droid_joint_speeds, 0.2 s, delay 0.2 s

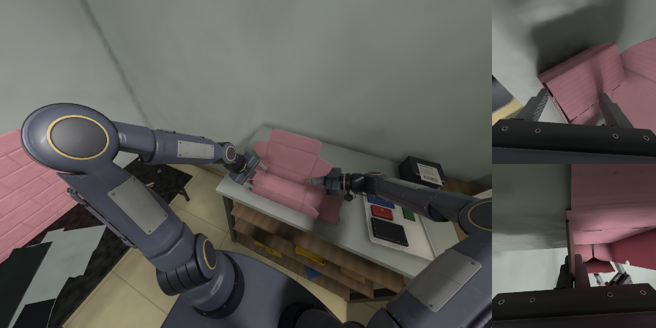R joints 10 50 10 86 46 58 55, 535 -25 50, -1 91 -42, -100 -2 -2, 2. L joints 40 9 40 126 -2 21 62, 430 171 87, 44 -38 -82, 78 -29 55, 81. Torso joints 387. Base. Camera 43 34 619, 60 29 -75, 43 -90 0

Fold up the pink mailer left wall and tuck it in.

[0.00, 0.01, 0.00, 0.00, 0.00, -0.01, -0.01, 1.00, -0.63, 0.17, -0.34, -0.24, -0.67, 0.42, 0.69, 0.27, 0.005, 0.000, 0.000, 0.00]
